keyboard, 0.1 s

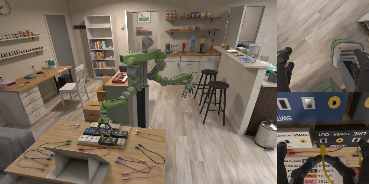R -345 898 1064, -7 89 -46, 99 0 -16, 126, tips 18 -84 143, 18 82 143, -18 9 145, -18 -9 145. L 567 833 1651, 0 100 0, -79 0 -61, 126, tips 18 74 147, 18 -74 147, -18 -74 147, -18 74 147. Base. Camera 1775, -2 43 90, 100 4 0

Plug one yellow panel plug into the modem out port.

R> d1 f1 s1 i1
